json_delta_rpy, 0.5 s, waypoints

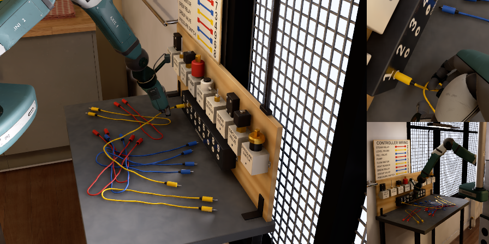R 461 475 79, 9 81 -58, 34 -57 -75, 12, tips 18 28 107, 18 66 108, 7 43 71. Base. Camera 722 -908 808, -13 86 -50, 99 14 0

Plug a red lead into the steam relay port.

{"arm": {"position": {"x": -98.1, "y": 38.5, "z": 7.1}, "rotation": {"roll": -12.4, "pitch": -20.2, "yaw": 46.4}, "grip": 0.11, "thumb": {"thumb_x": 0.1, "thumb_y": 0.5, "thumb_z": -0.1}, "index": {"index_x": 0.1, "index_y": -0.2, "index_z": 0.1}, "middle": {"middle_x": 0.0, "middle_y": 0.6, "middle_z": 3.0}}, "base": {"forward": 0.1, "left": 0.0, "turn_left": 0.0}}
